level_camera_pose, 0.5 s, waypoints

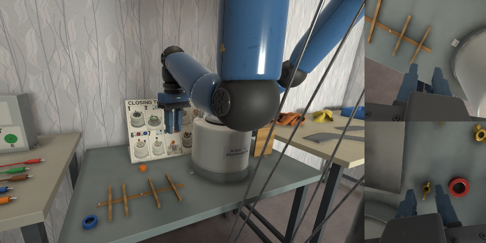R 207 351 880, -10 99 7, 74 3 67, 33. L -26 180 548, 0 100 0, 76 0 65, 26. Base. Camera 394, 1 27 96, 100 -2 0
R552588470490599507574503567033 L494545387500600500576500565026 B500500500

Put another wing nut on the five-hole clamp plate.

R552595470492599510575500566033
